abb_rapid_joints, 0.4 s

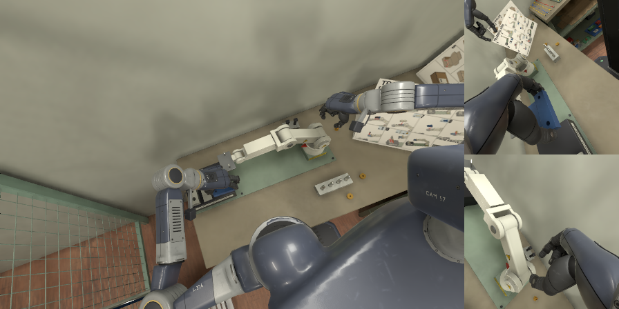R joints 59 86 -87 129 61 -68 48, 403 -128 363, 0 0 -100, 91 42 0, 21, tips 15 22 124, 15 72 126, 7 43 74, -10 40 66, -22 39 60. L joints 90 73 -88 104 109 -88 -80, 332 299 304, 3 0 -100, 6 100 0, 72, tips 15 -6 125, 23 -94 127, 6 -93 125, -10 -43 56, -22 -42 50. Torso joints 708. Base. Camera 98 245 1065, 41 -3 -91, -34 -93 -13
T_ROB_R: MoveAbsJ [59.2,85.9,-87.5,128.7,61.2,-68.5,48.4], vmax, fine, tool0;
T_ROB_R: g_MoveTo 21.2;
T_ROB_R: Set_thumb [15.1,21.7,124.3];
T_ROB_R: Set_index [14.8,72.3,125.8];
T_ROB_R: Set_middle [6.6,43.5,74.0];
T_ROB_R: Set_ring [-9.8,40.3,65.9];
T_ROB_R: Set_little [-21.6,39.0,59.7];
T_ROB_L: MoveAbsJ [89.9,72.7,-88.5,104.0,109.4,-87.5,-80.1], vmax, fine, tool0;
T_ROB_L: g_MoveTo 72.2;
T_ROB_L: Set_thumb [15.2,-6.1,124.8];
T_ROB_L: Set_index [23.5,-93.8,127.1];
T_ROB_L: Set_middle [6.2,-92.8,125.3];
T_ROB_L: Set_ring [-10.1,-43.2,55.6];
T_ROB_L: Set_little [-21.9,-41.8,50.5];
Set_torso [707.7];
Set_base [0.0,0.0,0.0];

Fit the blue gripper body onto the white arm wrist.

T_ROB_R: MoveAbsJ [59.2,85.8,-87.7,128.7,61.0,-68.3,48.4], vmax, fine, tool0;
T_ROB_R: g_MoveTo 21.0;
T_ROB_R: Set_thumb [15.0,21.8,124.3];
T_ROB_R: Set_index [14.6,71.9,125.7];
T_ROB_R: Set_middle [6.5,43.7,73.4];
T_ROB_R: Set_ring [-9.8,40.4,65.7];
T_ROB_R: Set_little [-21.4,39.0,59.7];
T_ROB_L: MoveAbsJ [90.9,73.3,-87.4,107.4,106.6,-77.9,-63.3], vmax, fine, tool0;
T_ROB_L: g_MoveTo 57.7;
T_ROB_L: Set_thumb [15.6,-39.0,119.8];
T_ROB_L: Set_index [22.4,-83.1,128.3];
T_ROB_L: Set_middle [5.9,-70.3,122.2];
T_ROB_L: Set_ring [-10.4,-42.6,55.9];
T_ROB_L: Set_little [-21.5,-41.8,50.5];
Set_torso [708.8];
